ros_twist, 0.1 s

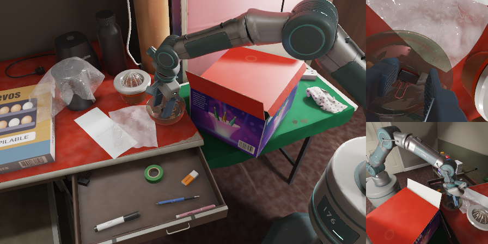R 529 -557 125, 15 -23 -96, 23 -94 27, 42. Camera 745 204 850, -26 -64 -72, -92 39 -2

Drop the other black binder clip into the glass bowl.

twist: {linear: {x: 0.070, y: 0.041, z: 0.177}, angular: {x: -0.05, y: -0.10, z: 0.39}}
gripper: {position: 0.042}
